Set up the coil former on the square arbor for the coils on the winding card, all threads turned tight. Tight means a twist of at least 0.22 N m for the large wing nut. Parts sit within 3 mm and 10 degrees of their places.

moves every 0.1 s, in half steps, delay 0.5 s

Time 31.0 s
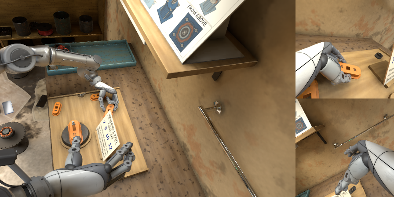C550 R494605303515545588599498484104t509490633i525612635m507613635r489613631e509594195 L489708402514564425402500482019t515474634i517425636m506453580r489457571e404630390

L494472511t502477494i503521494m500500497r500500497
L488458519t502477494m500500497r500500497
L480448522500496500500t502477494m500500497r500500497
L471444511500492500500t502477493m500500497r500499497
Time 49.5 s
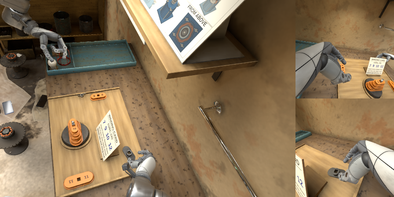C550 R524698337460574554581500559021t514524634i516577635m507547580r489543572e515627216 L427652424537564433413500451020t514475634i516424635m507453580r489456571e337569400

R492518504
R496512499
R497504498
R496500499
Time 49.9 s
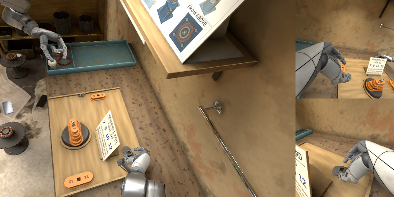C550 R520705343460574554580500559021t514524634i516577635m507547580r489543572e515630223 L427652425537564433413500451020t514475634i516424635m507453580r489456571e337569400

hold
hold
Rt500501500i500499500
Rt501505500i500495500
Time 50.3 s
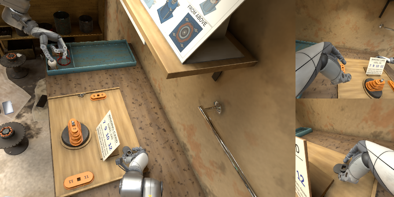C550 R519708344460574554581500559021t514524634i516577635m507547580r489543572e515633224 L427652424537564433413500451020t514475634i516424635m507453580r489456571e337569400

Rt501508500i500492500
Rt501510500i500490500
Rt502510500i501489500
Rt500502499i501496499r500500499
Rt501509497i502489496m500500497r500500497
Rt501517494i502482493
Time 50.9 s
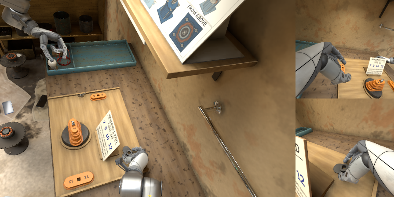C550 R519708344460574554581500559017t515527634i516574636m507547580r489543572e515633224 L427652424537564433413500451020t514475634i516424635m507453580r489456571e337569400

R497496498t502520494i503482493m500500496r500500497
R497480498t502521494i503481494m500500497r500500497
R497460498t502521494m500500497r500500497
R497436498t502521494m500500497r500500497
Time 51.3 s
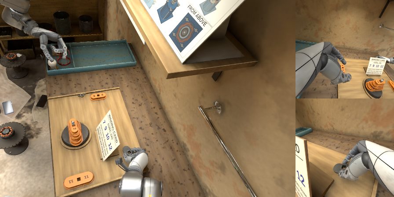C550 R519708344460574554581500559012t515530635i517570636m507547580r489543571e515633224 L427652424537564433413500451020t514475634i516424635m507453580r489456571e337569400

R497418498t502520494m500500497r500501497
R497406498t502520494i503480493m500500497r500501497e506438489
R496398499t502520494m500500497r500501497
R493394499t502520494m500500497r500501497
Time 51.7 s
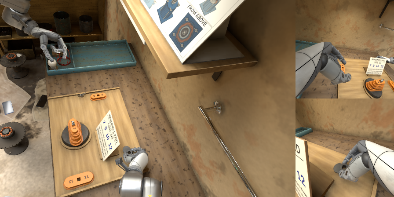C550 R519705344460574554581500559010t515531634i517568635m507547576r489543567e515631223 L428652424537564433413500451020t514475634i516424635m507453580r489456571e337569400

R490400500t502520494m500500497
R475418503500502500500t502520494m500501498r500501499
R455436508500506500500t502520494m500501498r500502499
R432460515499510502500t502520494
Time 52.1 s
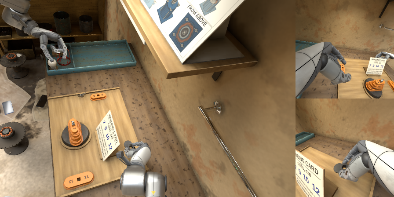C550 R519688344461574554581500559010t515531634i517569636m507547572r489544563e516619220 L427652424537564433413500451020t514475634i516424635m507453580r489456571e337569400

R413480521500514500500t502520494
R402494525500516500500t502520494
R399498525500518500500t502520494
R397498524500518500500t502520494
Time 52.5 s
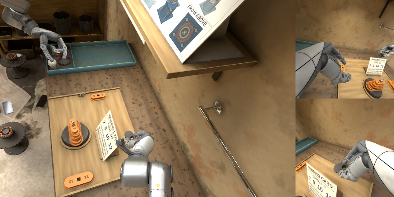C550 R515668345461574555582500558011t515531634i517569635m507548569r489546561e516609219 L427652424537564433413500451020t514475634i516424635m507453580r489456571e337569400

R395498524500516500500t502520494
R393502526500514500500t502520494
R396506525500512500500t502520494e483520603
R402514522500510500500t502520494
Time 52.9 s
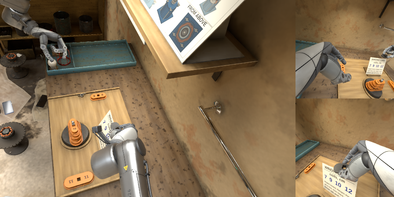C550 R494665350468574559588500547011t515531634i517568635m507548568r489547560e516612228 L427652424537564433413500451020t514475634i516424635m507453580r489456571e337569400

R408522520t502520494
R426528516t502520494
R449530510t502520494
R471526505t502520494
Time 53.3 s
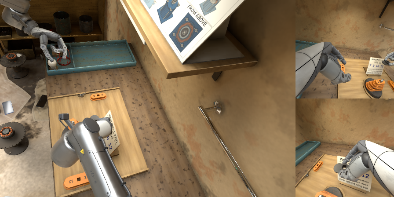C550 R472665356475574563593500537011t515531634i517569635m507548568r489547560e514617248 L427652424537564433413500451020t514475634i516424635m507453580r489456571e337569400

R487518500t502520494
R497510498t502520494
Rt502520494
Rt502520494
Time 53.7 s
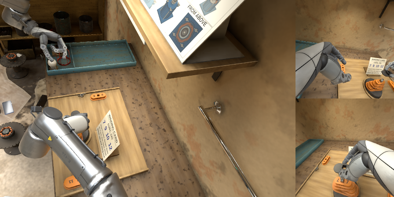C550 R458670360476574563594500535011t515531634i517568635m507548568r489547560e508624264 L427652425537564433413500451020t514475634i516424635m507453580r489456571e337569400

Rt502520494
Rt502520494
Rt502520494
R501498496t502520494
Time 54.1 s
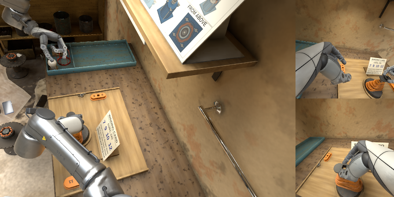C550 R455674361476574563594500535011t515531634i517568635m507548568r489547560e507626265 L427652424537564433413500451020t514475634i516424635m507453580r489456571e337569400

Rt502520494
R501498496t502520494
Rt502520494
Rt502520494
Rt502520494
R501500498t502520494
R503506500498498499500t502520494
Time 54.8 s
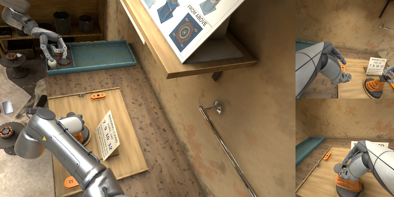C550 R455674361476574563594500535011t515531634i517568635m507548568r489547560e508626265 L427652424537564433413500451020t514475634i516424635m507453580r489456571e337569400

R501512498497496498500t502520494
R500516497t502520494
R500518497t502520494
R500522497t502520494
R500522497t502520494
R500520497t502520494
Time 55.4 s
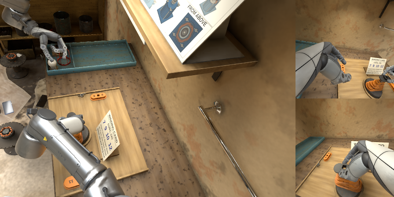C550 R455676361476575561593500537011t515531634i517568635m507548568r489547560e508626265 L427652424537564433413500451020t514475634i516424635m507453580r489456571e337569400

R500514497t502520494
R500512497t502514496i502486496
R500508497t501509498i501491498
Rt501509498
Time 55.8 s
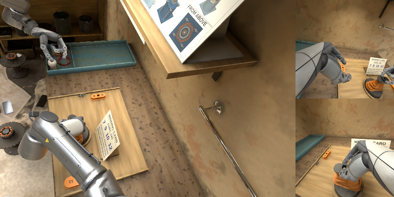C550 R455680361476575561593500537011t515531634i517568635m507548568r489547560e507629265 L427652424537564433413500451020t514475634i516424635m507453580r489456571e337569400

Rt501509498
Rt501509498i501490497
hold
Rt501505499i501494499 L500502497500496500500t501497500i500502500
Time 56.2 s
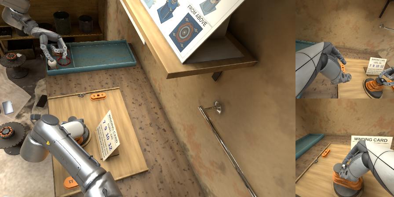C550 R455683361476575561593500537011t515531634i517569636m507548568r489547560e507631265 L427652424537564433413500451020t514475634i516424635m507453580r489456571e337569400

R500496497t500501500i501500500 L501512493500486503500t501493500i500505500
R501486493t500499500i500501500 L501522488500476503500t502491500i500508500
R503468487i500501500 L503528487503470502500t501496500i500509500
R505448484t500499500 L503532487503466502500t501497500i500504500
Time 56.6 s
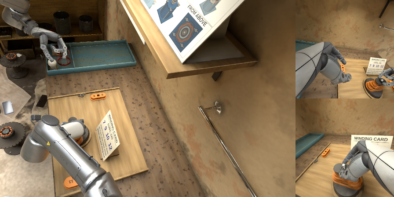C550 R455684361476575561593500537012t515531634i516569636m507548568r489547560e507631265 L427652424537564433413500451020t514475634i516424635m507453580r489456571e337569400

R505430484i500501500 L503534487502462504500t500499500
R503416487t500496500i500505500m500499503r500499503 L503534487502462504500t500495499i500504499
R503408490m500499506r500499505 L504534485502464504500t500501500i499500500
R505410484m500500506r500499506 L504536485502464504500t500499500i500501500
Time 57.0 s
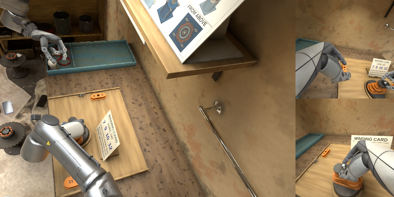C550 R456682361476575561593500537014t515529634i517571636m507548568r489547560e508629264 L428656424544565438419499441009t516467634i517430635m507453580r489456571e333569399

R507428468m500500507r500499506 L504536485502462504500t500492498i501507498m500500499r500500499
R515450446m500500506r500499505 L502536484502462504500t500501500i500499500m500500501r500500501e453590521
R522472423i499500499m500500502r500498504 L501534486502462504500t500499500i500501500m500500501
R527488407m499500502r500498503 L506532489503462502500t500494498i501506498m500500498r500500499
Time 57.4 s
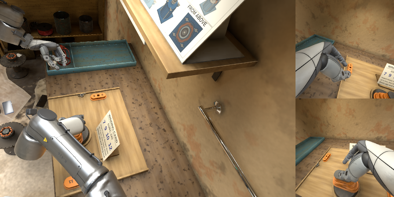C550 R457666358476575561593500537017t515527634i517574636m507548569r489546562e510617262 L430664422558567453438498421004t516464634i517435635m507453580r489456571e326574400

R531498399m499500502 L508534486503462502500t500502501i500498501m500500499r500501500
R531502399t500501500 L510534485502462501500t500496499i500503499m500500499r500500499
R528500400 L510534485502462501500t499505502i499494502m500500502r500500501
R521500415i500499500m500500501 L507530488503468502500i499497501m500500501
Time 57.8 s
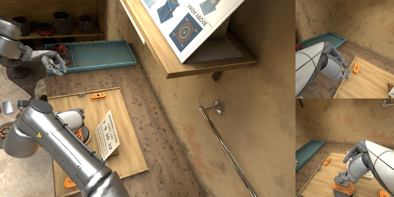C550 R459652350476575561593500537020t514525634i517576636m507547578r489545569e513608251 L431673420566570471462497408001t517462633i517437634m507453580r489456571e317590404

R512500446e499526430 L505518491502480501500
R507500472e501556457 L504510495502490501500
R492500494500494497500e499618489 L502508497502494501500
R487496497e486698512 L502506497499494502500
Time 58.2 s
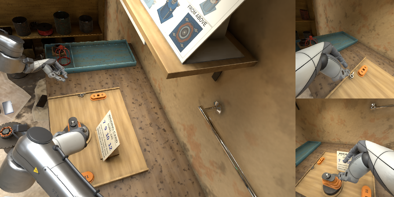C550 R466652326476575562593500537020t514526634i516576635m506547580r489543571e516606227 L432681418570571493493497400000t517460633i517438634m507453579r489457571e324598408

R509500482502502501500e453748504 L502506497499492502500
R521506473500506503500e451678492 L501504496502492501500
R514504483500506503500e473574492 L501502493503494500500
Re493518499 L499504494500494500500
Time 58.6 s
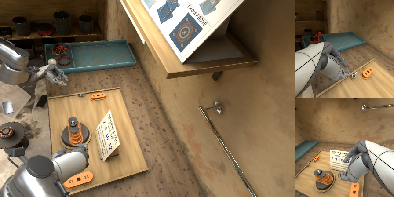C550 R468652319476575561593499537019t515526634i516576635m506547580r489543571e516618217 L433684418569572501503498400004t516464635i517435635m507453580r489456571e329602409

L500506497500494500500
L501506498500492500500
L501504496
hold
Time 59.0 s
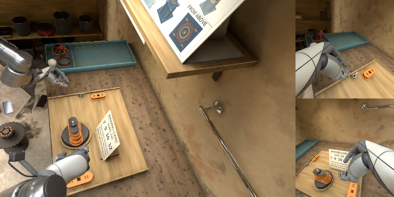C550 R470652315475575561593500537019t515526634i516576635m506547580r489543571e509652217 L434686417569572505509499400004t516464635i517435635m507453580r489456571e332603410

hold
L498498499
hold
hold
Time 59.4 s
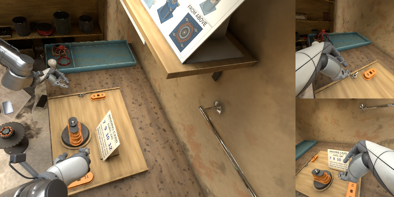C550 R470652316476575561593500537019t515526634i516576635m506547580r489543571e509653217 L434688417568573508514498401004t516464635i517435635m507453580r489456571e335605410

hold
R497500498
hold
R498498499
hold
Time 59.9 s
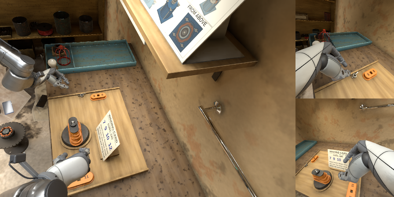C550 R470652316476575561593500537019t515526634i516576635m506547580r489543571e509653217 L434688417568573508514498401004t516464635i517435635m507453580r489456571e335605410

hold
R502498491e492522494 L502504491501490498500
R503498490e491524493 L504508488502480497500
L506504489
L502500494501494498500
hold
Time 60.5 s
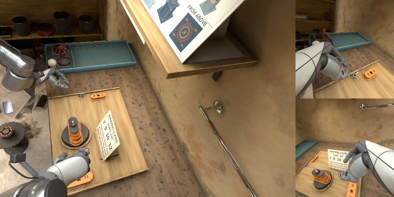C550 R469652316476575561593500537019t515526634i516576635m506547580r489543571e509653217 L434688417568573508514498401004t516464635i517435635m507453580r489456571e335605410

hold
hold
hold
R503500492499498502500 L503500492501492498500
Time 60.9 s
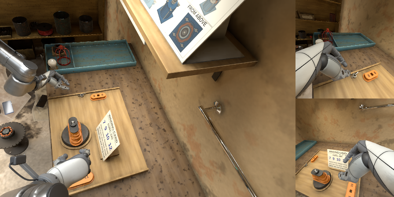C550 R470652315476575561593500537019t515526634i516576635m506547580r489543571e508655217 L435689416568571515523499403004t516464635i517435635m507453580r489456571e340608411

L505504487502486497500e539514502
R502498494500500500500 L504502488501490498500
L501500496
hold
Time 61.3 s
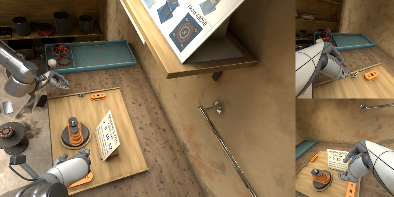C550 R470652315475575561593500537019t515526634i516576635m506547580r489543571e508655217 L434689416568571516524499403004t516464635i517435635m507453580r489456571e340608411

hold
hold
hold
L501504496502490497500
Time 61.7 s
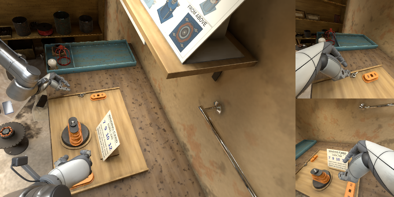C550 R471652314475576560593501537019t515526634i516576635m506547580r489543571e507655215 L435690414568570521530499404004t516464635i517435635m507453580r489456571e344609411

L503510492504480495500
L505518491505474494500
L505520491505472494500
L503522490505474494500
L503522490504478495500
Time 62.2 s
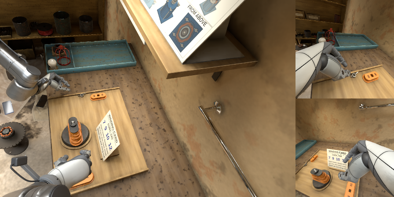C550 R471652314475576560593501537019t515526634i516576635m506547580r489543571e507655215 L435690415568570521530499405004t516464635i517435635m507453580r489456571e346611411

L501520493502486497500
L500516497501492498500
hold
L498502499
